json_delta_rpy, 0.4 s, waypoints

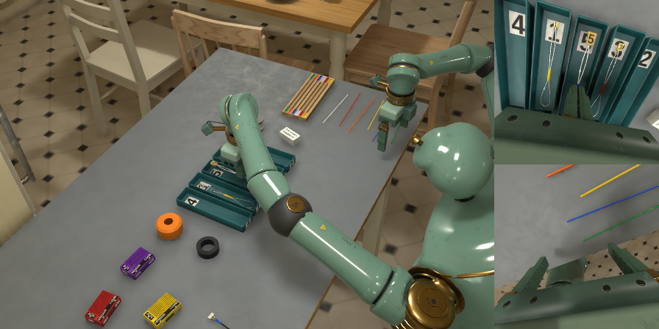R 504 -219 51, 0 -1 -100, 0 -100 1, 110. L 746 134 44, 5 1 -100, 17 -98 0, 1. Camera 52 844 1032, 49 -52 -70, -76 -64 -6

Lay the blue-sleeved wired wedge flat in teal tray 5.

{"right": {"position": {"x": -0.2, "y": 0.0, "z": 0.1}}, "left": {"position": {"x": -0.6, "y": 0.3, "z": -27.9}, "rotation": {"roll": -0.1, "pitch": 0.1, "yaw": 0.0}, "grip": 0.00}}
